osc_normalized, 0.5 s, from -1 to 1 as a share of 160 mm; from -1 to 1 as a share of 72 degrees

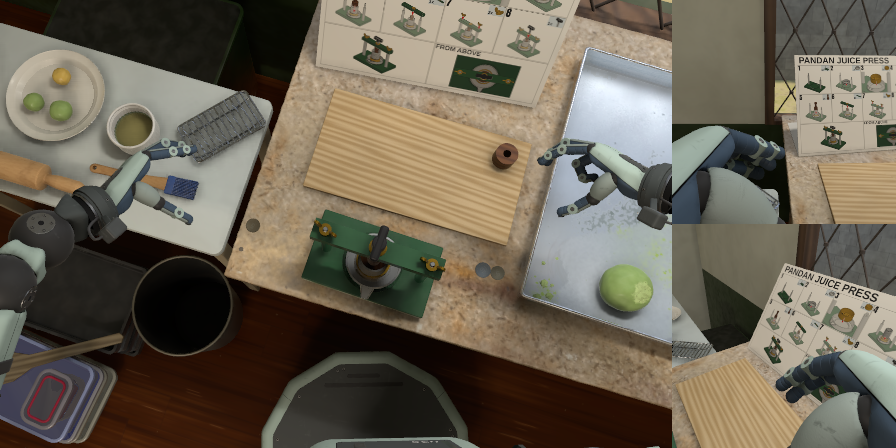R 462 -237 271, -17 67 -73, 98 21 -3, 62, tips 13 2 105, 20 77 105, 5 77 105, -8 34 56. L 472 270 272, 0 -77 -64, -100 0 1, 81, tips 13 10 103, 18 -89 104, 3 -89 105, -11 -90 102. Base. Camera 225 72 1093, 22 -1 -98, -2 -100 0

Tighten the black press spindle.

[0.038, -0.185, 0.005, 0.064, 0.013, -0.030, -0.55, 0.000, 0.000, 0.000, 0.000, 0.000, 0.000, 0.000, 0.000, 0.000, 0.000, 0.000, 0.000, 0.000, 0.000, 0.000, 0.000, 0.000, 0.000, -1.00, 0.000, 0.000, 0.000, 0.000, 0.000, 0.000, 0.000, 0.000, 0.000, 0.000, 0.000, 0.000, 0.000, 0.000, 0.000]
